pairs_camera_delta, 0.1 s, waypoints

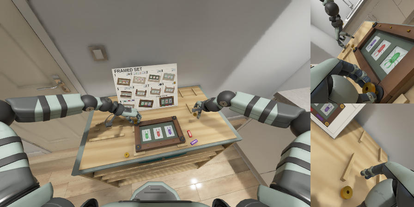R 279 55 693, 0 69 73, 8 -73 68, 81, tips 13 -7 104, 20 85 106, 5 88 105, -8 34 55. L -116 105 608, 14 65 74, -97 24 -3, 17, tips 12 -24 104, 20 -52 105, 5 -54 105, -9 -37 46. Base. Head 0 47. Camera 1450, 0 -68 -73

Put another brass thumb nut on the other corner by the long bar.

R: position x=-1 y=+1 z=+3 rotation rx=+0.1 ry=-0.4 rz=-0.7 grip=-26 thumb thumb_x=-1 thumb_y=+17 thumb_z=+0 index index_x=+0 index_y=-11 index_z=-1 middle middle_x=+0 middle_y=-14 middle_z=+0 ring ring_x=+0 ring_y=+0 ring_z=+0 | L: position x=+0 y=+4 z=+4 rotation rx=-0.4 ry=-0.3 rz=+0.4 grip=-15 thumb thumb_x=+1 thumb_y=-12 thumb_z=-3 index index_x=-1 index_y=+5 index_z=-1 middle middle_x=-1 middle_y=+7 middle_z=-3 ring ring_x=+0 ring_y=+1 ring_z=+1 | base forward=+0 left=+0 turn_left=+0.0 | head pan=+0.0 tilt=+0.2
